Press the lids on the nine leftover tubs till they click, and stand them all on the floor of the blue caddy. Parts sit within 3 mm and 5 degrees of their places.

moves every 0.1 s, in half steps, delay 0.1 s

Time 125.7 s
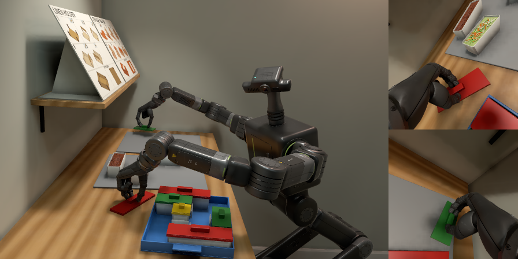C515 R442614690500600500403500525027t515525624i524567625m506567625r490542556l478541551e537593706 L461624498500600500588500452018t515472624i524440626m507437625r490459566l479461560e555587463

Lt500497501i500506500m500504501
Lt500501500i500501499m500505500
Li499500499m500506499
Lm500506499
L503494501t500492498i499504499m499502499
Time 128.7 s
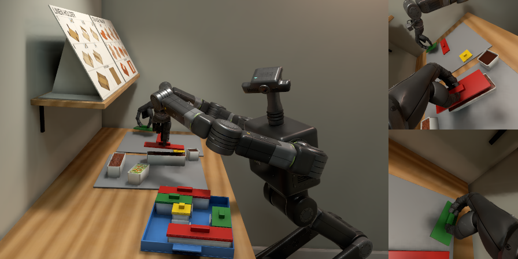C515 R442614690500600500403500525027t516525624i524567625m506567625r490543556l478542551e537593706 L477603587500600500507500400011t515469624i523444625m505444625r490458556l478458551e530573510

R503496505 L502498503 B500502500
R502496511 L502498508 B501504500
R501496513 L503496512 B502507500
R501496518 L501496518 B504510500
R502498522 L501498525 B504513500
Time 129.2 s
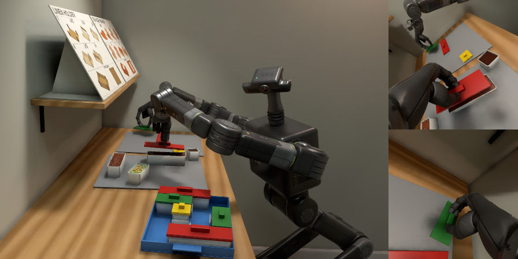C515 R442614691500600500403500525027t516525624i524567625m506567625r490543556l478542551e537593704 L477603587500600500508500400011t515469624i523444625m505444625r490458556l478458551e530573510

R501496525t501520494i498489497 L502498527 B504514500
R502496527 L502498527 B504514500
R503496528 L502496527 B504513500
R501498525 L501498525 B504512500
R501498521 L502498522 B503511501
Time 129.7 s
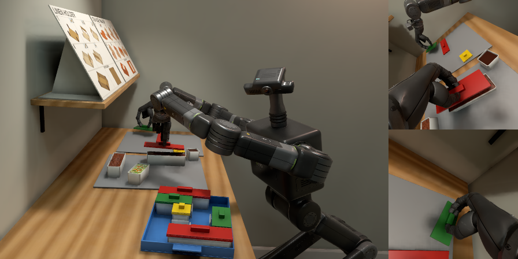C515 R442614690500600500403500525027t516525624i523567625m506567625r490543556l478542551e538593698 L477603587500600500508500400011t515469624i523444625m505444625r490458556l478458551e529573509

R502496515 L503498517 B503509500
R503496510 L504496507 B502505500
L504496502t501480494i497513495m500508496r500499500l500500499
hold
hold
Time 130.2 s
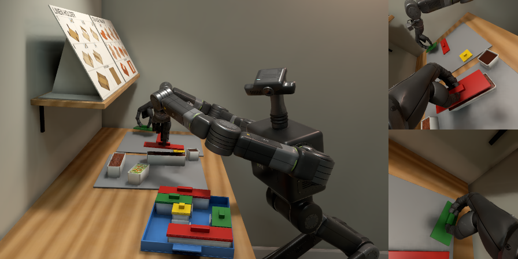C515 R442614690500600500403500525027t516525624i523567625m506567625r490543556l478542551e539594694 L477603586500600500508500400011t514470624i523444625m506444625r490458556l478458551e529573509

L503498498
hold
hold
hold
L504500500
Rt500520494i499490497m500490496 L512514497501494497500t504479493i499512495m500508496e502500487
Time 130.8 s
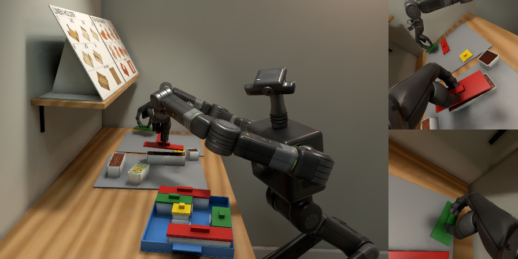C515 R442614690500600500403500525027t516525624i523567625m506567625r490543556l478542551e539594694 L477603587500600500508500400011t513470625i522445625m506444625r490457556l478458551e529573509

L519528493501490495500e502498476
L518536492501492495500e499500479
L511534496501496497500e497512490
L506530499
L504524500
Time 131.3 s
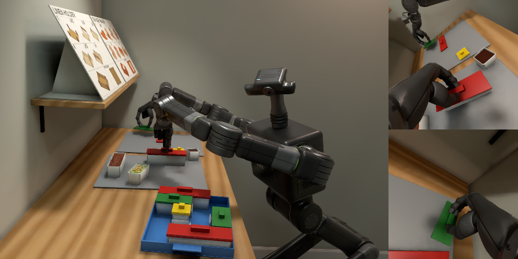C515 R442614690500600500403500525027t515525624i524566625m507567625r490543556l478542551e539594694 L480610586503600501513500401011t514470625i524445625m506443625r490457556l478458551e530574504

L503528498
L502534499
L502536499i498509497m499509496
L502532499
Rt502520495 L502516499
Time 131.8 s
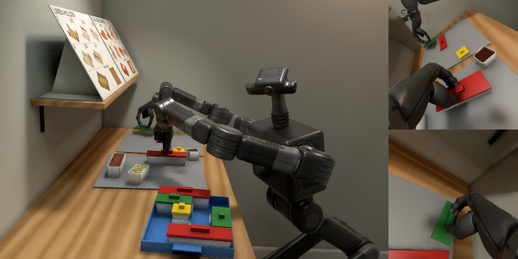C515 R442614690500600500403500525027t515525624i524566625m507567625r490543556l478542551e539593694 L480612586502600501514501401010t514470624i524445625m506444625r490457556l478458551e529575503

L502494499
L502464499
L503436498e507464516
L508422498
L508432498
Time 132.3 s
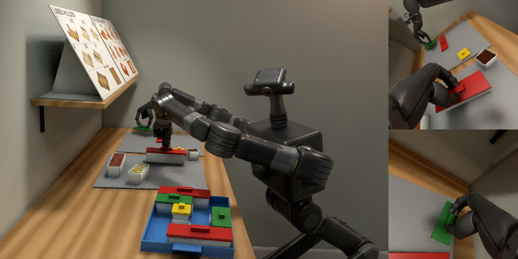C515 R441614690500600500403500525027t515525624i524566625m507567625r490543556l478542551e538594694 L479606586504600501513500401011t515470624i524444626m505443625r490457556l478458551e530572505

L504460500
hold
Rt503521494 L502496499
hold
hold
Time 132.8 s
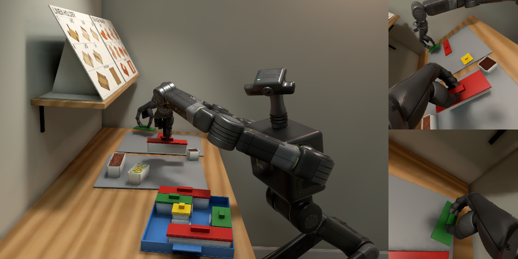C515 R442614690500600500403500525027t515525624i524566625m507566625r490543556l478542551e539594694 L480598586503600501513500401011t515469624i524444626m505443625r490457556l478458551e531568507

hold
hold
L507492477500492500500
L516488453500484500500t502479493i498511495
L523482421500474500500e524480411
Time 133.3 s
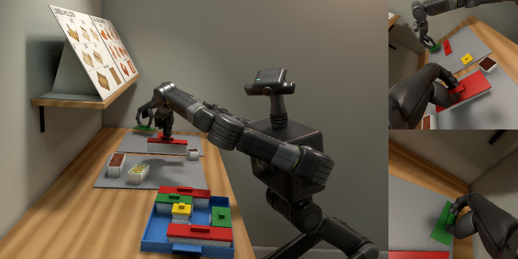C515 R442614690500600500403500525027t516525624i524566625m507566625r490543556l478542551e539594694 L480597585503600501515500401011t515469624i524444626m505443625r490457556l478458551e531568505

L529480404502468499500e535472398
L531476396502464499500e547472395
L533480395502464499500e556474399
L533482395500464500500
L533484392500462500500
